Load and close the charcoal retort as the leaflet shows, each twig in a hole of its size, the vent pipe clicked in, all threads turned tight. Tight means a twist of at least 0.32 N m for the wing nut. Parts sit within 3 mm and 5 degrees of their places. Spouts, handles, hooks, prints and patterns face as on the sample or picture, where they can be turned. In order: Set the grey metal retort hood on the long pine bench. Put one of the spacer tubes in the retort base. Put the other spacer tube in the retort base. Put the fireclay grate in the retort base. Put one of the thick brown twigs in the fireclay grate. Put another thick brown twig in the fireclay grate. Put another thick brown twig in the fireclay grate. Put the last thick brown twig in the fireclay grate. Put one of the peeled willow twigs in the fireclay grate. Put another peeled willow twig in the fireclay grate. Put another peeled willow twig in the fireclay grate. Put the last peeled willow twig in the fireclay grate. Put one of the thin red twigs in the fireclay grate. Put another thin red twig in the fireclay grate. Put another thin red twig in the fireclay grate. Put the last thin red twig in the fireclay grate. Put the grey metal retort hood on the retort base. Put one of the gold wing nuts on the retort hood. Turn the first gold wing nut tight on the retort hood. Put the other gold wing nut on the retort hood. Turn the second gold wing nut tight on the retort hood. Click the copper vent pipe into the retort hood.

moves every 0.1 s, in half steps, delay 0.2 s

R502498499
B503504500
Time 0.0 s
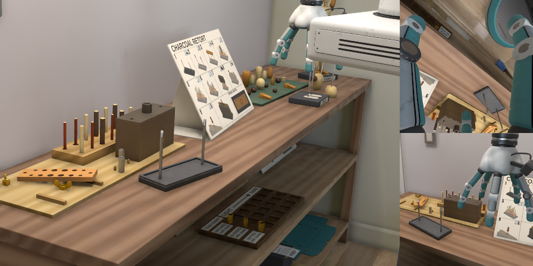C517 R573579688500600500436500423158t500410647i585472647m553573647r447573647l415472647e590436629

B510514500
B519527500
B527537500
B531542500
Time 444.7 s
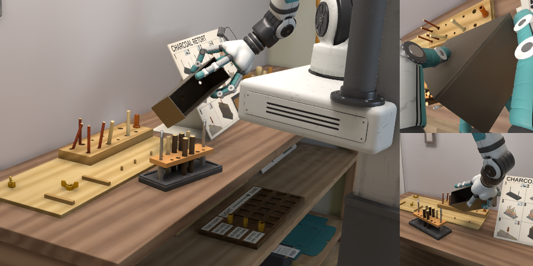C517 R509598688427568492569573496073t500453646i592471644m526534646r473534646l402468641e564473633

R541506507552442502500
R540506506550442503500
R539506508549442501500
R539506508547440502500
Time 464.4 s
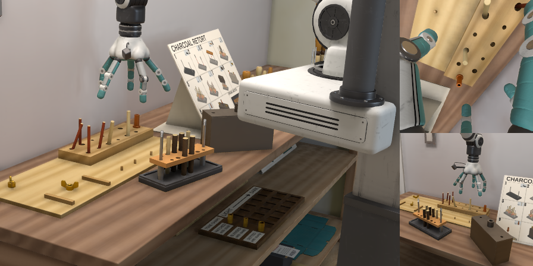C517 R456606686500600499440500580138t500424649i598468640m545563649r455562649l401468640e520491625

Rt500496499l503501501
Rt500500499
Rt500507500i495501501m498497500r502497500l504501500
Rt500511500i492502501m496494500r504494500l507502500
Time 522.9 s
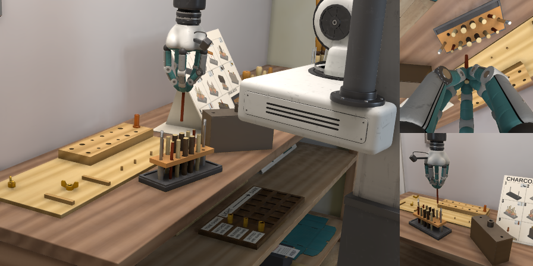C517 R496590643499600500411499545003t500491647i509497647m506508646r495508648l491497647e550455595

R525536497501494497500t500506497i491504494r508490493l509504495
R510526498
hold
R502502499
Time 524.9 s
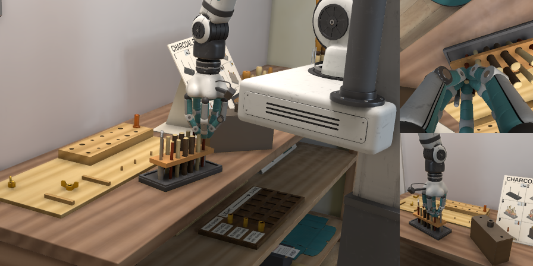C517 R508619642501600499408501538003t500491647i509497647m506508647r495508648l491498648e539464609

R503500501
R503500501
hold
hold
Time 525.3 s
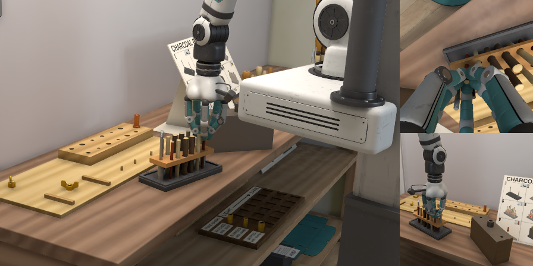C517 R508619642500600499408501538003t500491647i509497646m506508646r495508648l491498648e538465610

R502500499
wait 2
Rt500503498i495502497m497496497r505495496l504502497
Rt500501500i499500500m499500500r501500500l501500500
Rt500499500i501500500m501500500r499500500l499500500
Rm501500500r499500500l499500500
Rt500499499i501500499m501500499r499501499
R502500499t500499499i501500499m500501499l499500499
Rt500495499i505498499m502504499r497504499l495498499
Rt500492500i508497500m504507500r496506499l491497499
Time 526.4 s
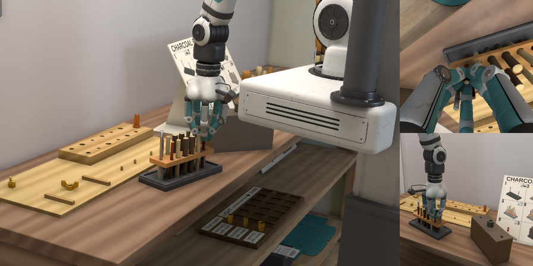C517 R508620642501600499408501538007t500490647i511497646m507509647r493510649l489497648e538465610

Rt500494501i506498501m503505501r497505499l493497500
Rt500497500i503499501m502502500r498502499l497499500
R502492499
R502482499l501500500
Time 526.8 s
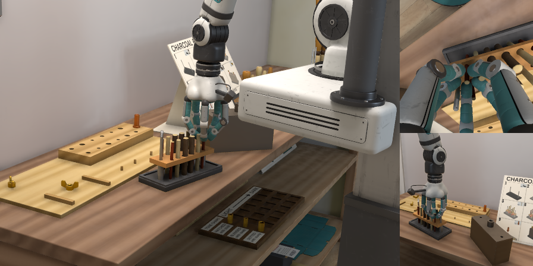C517 R508620642500600499408501538019t500483647i516495646m510514646r490514647l483495646e538465610

R502464499
R503444501
R507434510t500496501i504499500m502504501r498503500l496499500
R514438526500502500500t500492501i507498500m504506501r496506500l493498500
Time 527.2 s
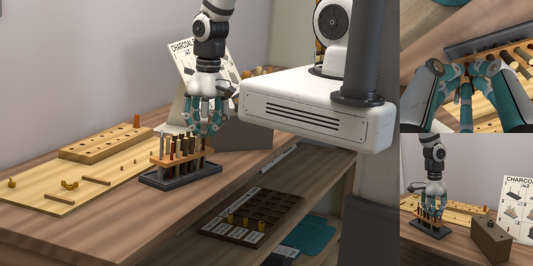C517 R508616642500600499408501538019t500483646i517494647m511514646r490514647l483495647e541463608

R524450551500506500500t500491500i509497500m505508500r495507500l491497500
R534466577500510500500r496506500
R541476593500510500500m502503500
R547482600500512500500
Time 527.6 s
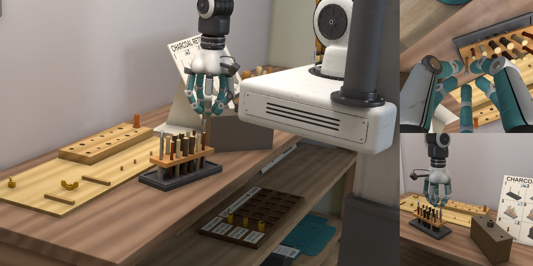C517 R511602649500600499409501541034t500475647i524492646m514520646r486520646l477493647e550458604

R547486600502514499500
R546486600502514499500
R545486601502512499500
R544488599503512501500
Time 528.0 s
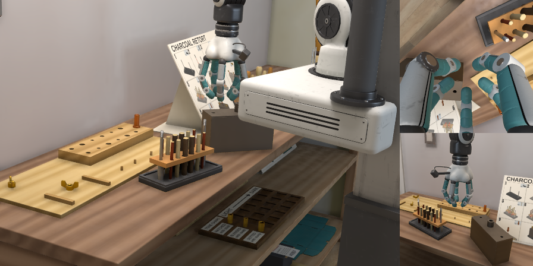C517 R519599669500600499412500548038t500473646i526491647m516522646r484522646l474492647e553460610

R542496591503510501500
R536508578502508499500
R526518556502506499500
R514522529
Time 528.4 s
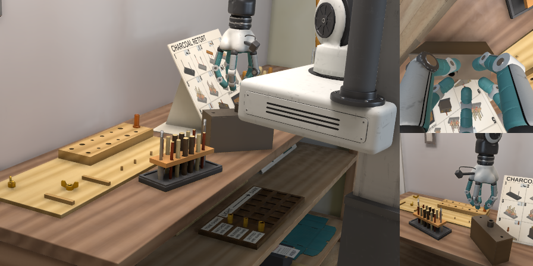C517 R529597690499600499417500556038t500473646i526491647m516522646r484522646l474492647e556465621

R506516508
R502506499
hold
R501498497500502500500
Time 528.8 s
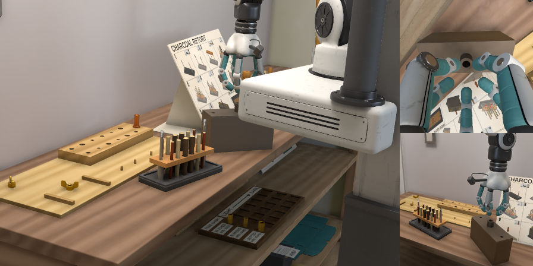C517 R532601698500600500418500558038t500473646i526491647m516522646r484522646l474492647e556469627

hold
R502498499500500500500
R499502498
R499508498
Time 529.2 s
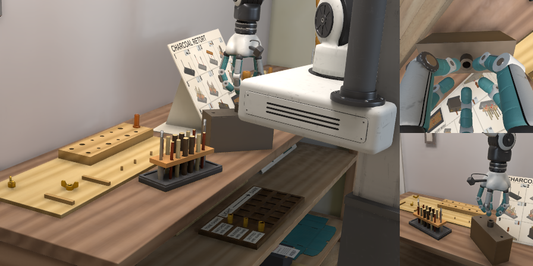C517 R532601698500600500419500559038t500473646i526491647m516522646r484522646l474492647e556470627

R501522497
R501536497
R501544497
R502542499
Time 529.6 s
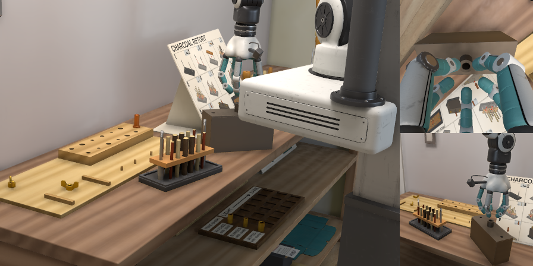C517 R532605698500600500419500558038t500473646i526491647m516522646r484522646l474492647e555472630

R502534499
R501522497
R501512497
hold
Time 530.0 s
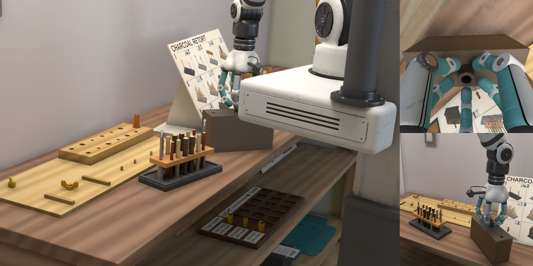C517 R532613698500600500419500558038t500473646i526491647m516522646r484522646l474492647e554475633

hold
Rt500501500i498501500m499499500r501499500l502500500
Rt500505500i495502500m497496500r503496500l505501500
hold
Rt500505500i495502500m497496500r503496500l505502500
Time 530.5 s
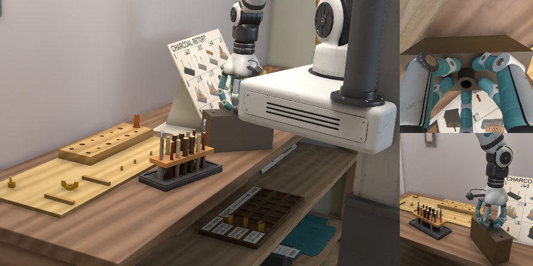C517 R532615698500600500419500558037t500473646i526492647m515521647r484522646l475492647e554476634

Rt500505500i495501500m497496500r503496500l505502500
Rt500504500i495501500m497496500r503496500l505502500
Rt500505500i495501500m497496500r503496500l505502500
Rt500501500i495502500m497496500r500500499l501500500
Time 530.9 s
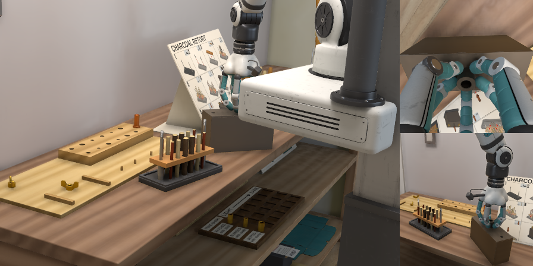C517 R532615698500600500419500558025t500480646i520494647m512517647r488517647l480493647e554476634

Rt500505497i492503495m495493495r505493495l509503495
Rt500517490i476508484m485480484r515479484l525508483
Rt500523485i470510476m482474476r520473477l532510476
Rt500521486i471510478m482475478r519474478l531510477
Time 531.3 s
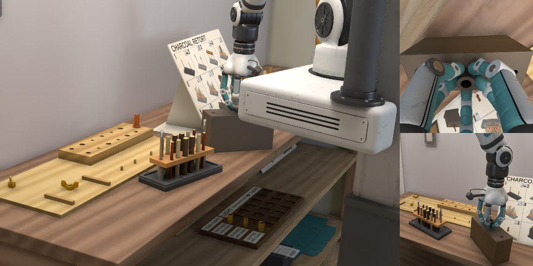C517 R532615698500600500419500558021t500482646i517494647m510515647r488516646l482494647e554476634

Ri472510479m483476479r518475480l530510478
Rt500520487
Rr517474479
hold
hold
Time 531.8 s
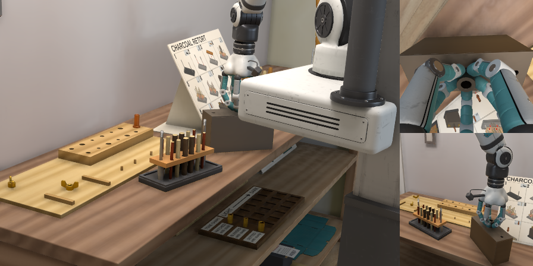C517 R532615698500600500419500558019t500483645i515494646m510514646r490515646l483495646e554476634

hold
hold
R499494498i473511479l530509478
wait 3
R501486497
R501474497
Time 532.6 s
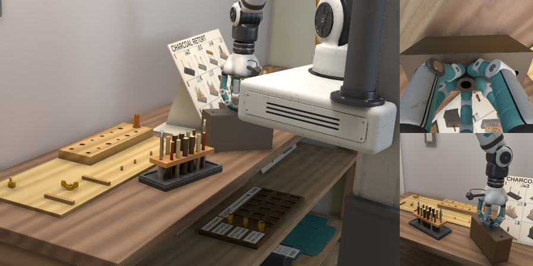C517 R532615698500600500419500558019t500483645i515494646m509514646r489515646l483495646e554476634

R496462495500498500500
R490450489500496500500t500521486i471512478m482474477r518473477l532509476
R474436477500494500500t500524483i468513473m480471472r520470473l535511471
R457428465500490500500t500527481i465514469m478469468r522468469l538512467
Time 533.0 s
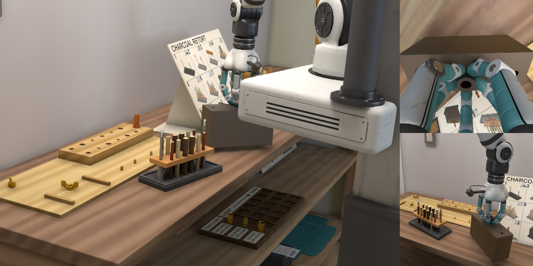C517 R532611698500600500418500558019t500483645i515494646m509514646r489515646l483495646e554474631

R446426455500486500500t500528480i464514467m477468466r523466467l539512465
R441428448500484500500
R438430447500482500500
R437432445498482501500
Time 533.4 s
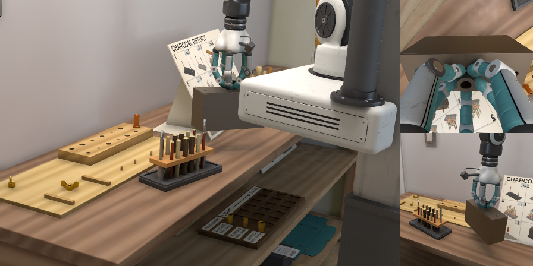C517 R523596691500600500414500552018t500484645i515494645m509514646r489515646l483495646e553466621

R440438438498482501500
R444442431498480501500
R450450422500480500500
R456458415500480500500
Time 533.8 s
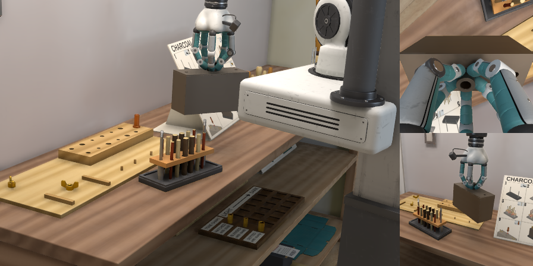C517 R509582679500600500408500540018t500484645i515495645m509514645r489515646l483495646e552459609

R465470406498480501500
R474480402498482501500
R483490398498484501500
R488500399498484501500
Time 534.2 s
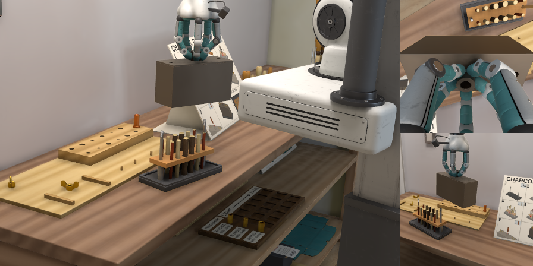C517 R499574660500600500403500525018t500484645i515495645m509514645r489515646l483495646e554454596

R490510412498488501500
R492518431498492501500
R496522458498494501500
R500518482t499528480i465515469m479467467
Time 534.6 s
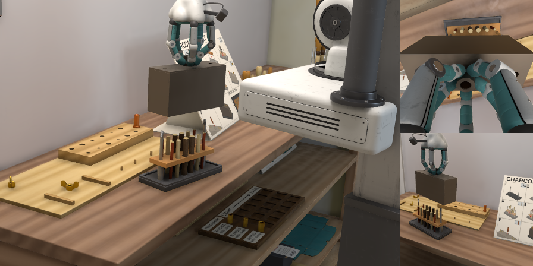C517 R495574639500600500401500514018t500484645i515495645m509514645r489515646l483495646e558451586

R503510496
hold
R503496501
hold
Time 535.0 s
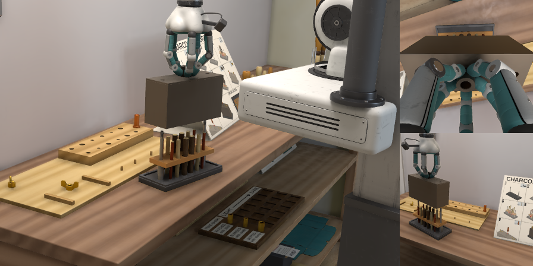C517 R495579633500600499401500512018t500484645i515495645m509514645r489515646l483495646e557451586

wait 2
R504498500t499528480i465515468l540513464
R505498502
Rt499527480
Rt499527479
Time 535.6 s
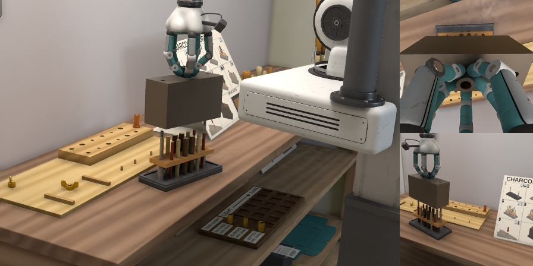C517 R495579633500600499401500512018t500484645i515495645m509514645r489515646l483495646e557451586

Rt499527480
Rt499527480r523466466
R504502498503498501500t499527480l540512464
R504510498505496502500t499527480
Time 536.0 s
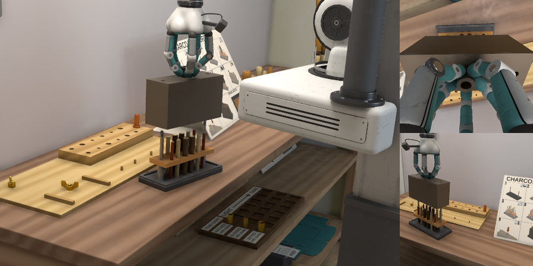C517 R495579634500600499401500512018t500484645i515495645m509514646r489515646l483495646e557451586

R505522497t499527480
R504538500503498501500t499527480
R503552501t499527480
R503560501t499527480
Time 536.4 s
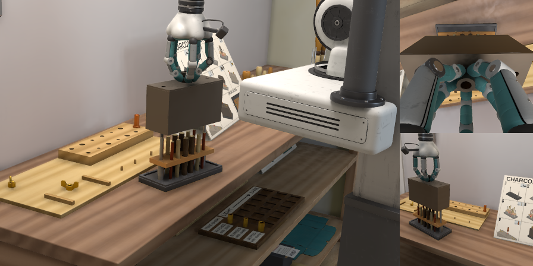C517 R495583633499600502400499510018t500484645i515495645m509514645r489515646l483495646e556451586

R504562500t499527481
R504562500t499527481i465515469
R504556498t498527481
R502546499t498527481
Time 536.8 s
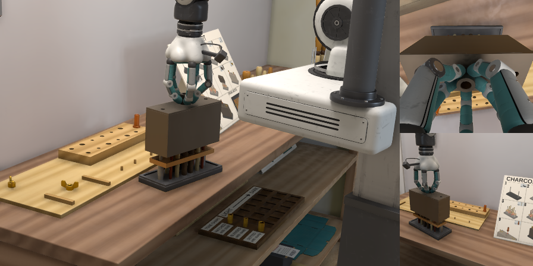C517 R495599633499600502400499509018t500484645i515495645m509514645r489515646l483495646e546456594

R503532501t498527480
R503520501t498527480
R504512498t498527481
R502508499t498527481
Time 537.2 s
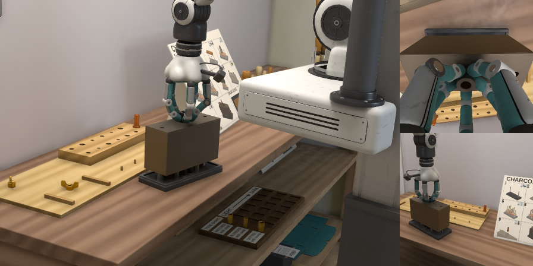C517 R495607633499600502400499509018t500484645i515495645m509514645r489515646l483495646e541459598

R503506501t498527481
Rt498527480
Rt498527480
Rt498527480
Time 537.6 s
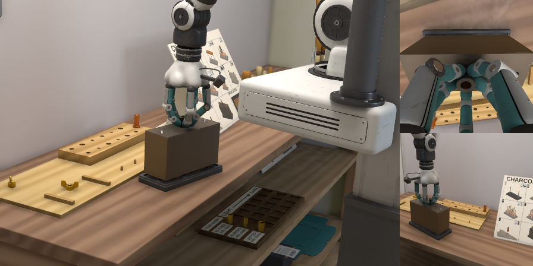C517 R495609633499600502400499509018t500484645i515495645m509514645r489515646l483495646e539460599

Rt498527481
R502498499t498527481
R502500499t498527480
R502502499t498527480
R503504501t498527480
R504506500t498527480
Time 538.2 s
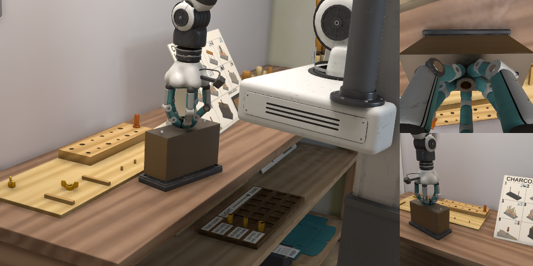C517 R495610633499600502400499509018t500484645i515495645m509514645r489515646l483495646e539460599

R504506500t498527480
R502504499t498527480
Rt498527480i466515469
Rt498527480l540513463
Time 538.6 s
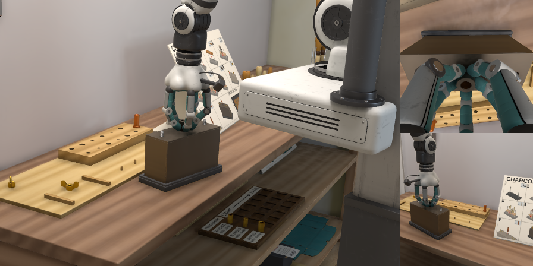C517 R495612633499600502400499509018t500484645i515495645m509514645r489515646l483495646e537461601

R503498501t498527480r524466466
Rt498527480
Rt498527480m478467466l540512463
R503500501t498521487i472512479m482473477r519473477l533510475
Rt499508496i490505494m493490494r507489494l513504493
Rt500499500i500500501m500500501r500499500l500501500
Ri501500500m500501500r499500500l499500500
Rt500500499m500500499r500500499
Rt500500499i500500499m500500499r500500499l500500499
R504500498t500498499i502500499m502502499r499502499l498500499
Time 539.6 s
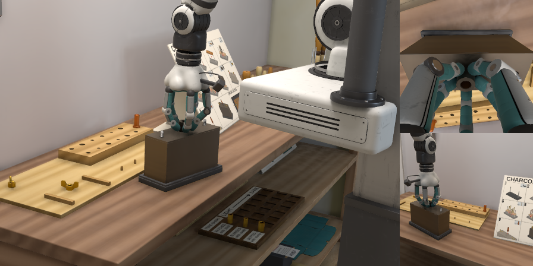C517 R495612633499600502400499509023t500481646i517494647m510516647r488517647l481494647e537461601

Rt500493500i508498499m505506499r496505499l493498499
Rt500491501i509498500m506507500r495506500l492497500
Rt500494501i507498501m504505501r497505501l494497500
R503496501t500498501r499502501l498499501
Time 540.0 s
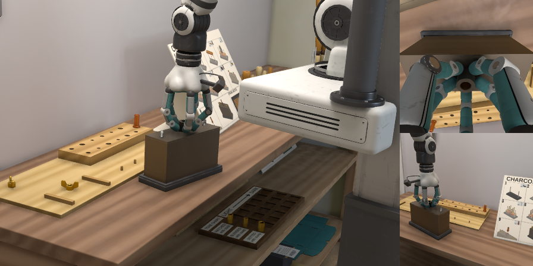C517 R495612633499600502400499509031t500477645i521493645m513519645r486519645l477493646e537462601

R503488501
R503478501
R502466499
R498460496500496500500t500501500i499500500m500499500r501499500l502500500
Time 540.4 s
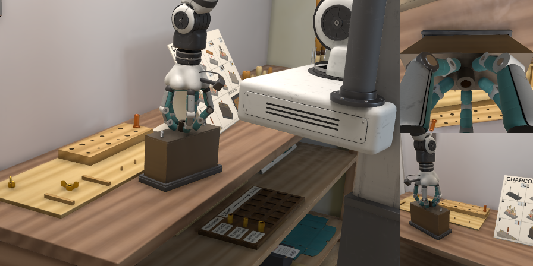C517 R495611633499600502400499509039t500473646i526492646m516522646r484523646l474492647e538461600

R482464489500488500500t500502499i498501499m499497499r502498499l504501498
R461472478500480500500t500509497i488504495m493489495r508489495l513504494
R437490465499468498500t500501500i499500500m499499500r501499500l501500500
R422506457499456498500t500505498i493502497m495494497r504494497l507502497
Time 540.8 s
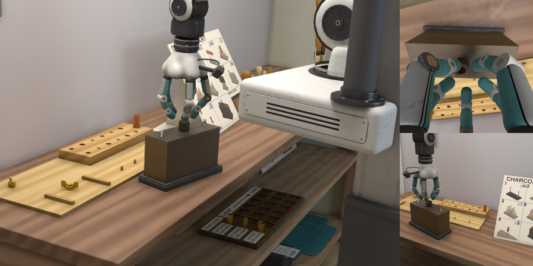C517 R491603631499600502400499501032t500476645i523493645m514519645r486520645l478493645e541458595

R419516454499448498500t500496502i505498503m503504503r497504503l494498503
R419518454500442500500i504499502
R419520454500438500500
R419520454498436501500
